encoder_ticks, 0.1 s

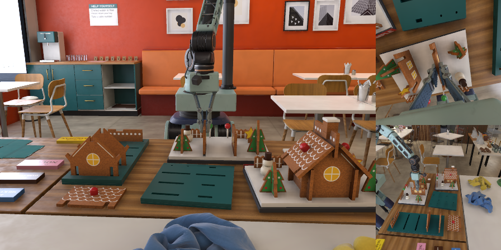R joints -29 27 -32 113 21 45 -14, 468 27 105, 0 1 -100, -2 -100 -1, 7. Torso joints 352. Base. Camera 1571 31 382, -97 -5 -24, -5 100 -1
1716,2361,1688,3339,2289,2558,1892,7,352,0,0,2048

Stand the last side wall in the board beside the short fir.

1723,2371,1696,3342,2297,2544,1885,0,352,0,0,2048
